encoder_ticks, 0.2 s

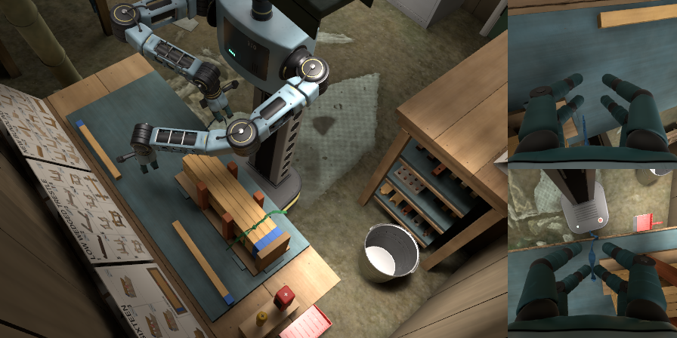R joints 93 20 -101 127 97 -74 30, 232 6 220, -20 6 -98, 25 97 1, 27, tips 19 -21 131, 19 21 131, -19 9 129, -19 -9 129. L joints 74 2 -89 57 -94 70 -52, 524 -74 140, -2 -26 -96, -27 -93 26, 25, tips 18 21 131, 19 -21 131, -19 -21 131, -19 21 131. Torso joints 830. Base. Camera 839 675 1414, -38 -32 -87, -70 71 5
3107,2271,904,3496,3151,1206,2389,27,19,-21,131,19,21,131,-19,9,129,-19,-9,129,2891,2067,1037,2691,984,2847,1452,25,18,21,131,19,-21,131,-19,-21,131,-19,21,131,830,0,0,2048

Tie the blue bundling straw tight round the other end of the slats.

3148,2272,1010,3476,3288,1137,2358,27,19,-22,131,19,21,131,-19,6,128,-19,-7,128,2885,2116,1062,2719,997,2817,1457,25,18,21,131,19,-21,131,-19,-21,131,-19,21,131,830,0,0,2048
